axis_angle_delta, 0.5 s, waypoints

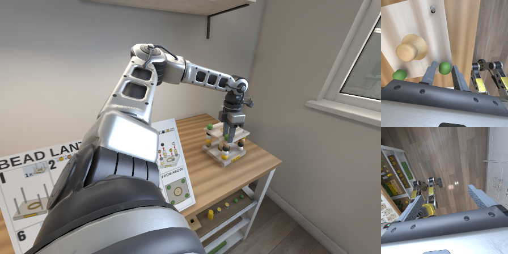R 305 -351 446, 0 0 -100, 0 -100 0, 110. L 444 429 148, -1 0 -100, -29 -96 0, 38. Base. Head 62 30. Camera 83 80 466, 41 77 -50, 88 -47 0

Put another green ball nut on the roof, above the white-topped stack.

right position: 0.0 0.0 0.0
left position: 0.1 -0.1 1.0; rotation: -0.02 -0.08 1.00 7.3
head: -0.1 0.0
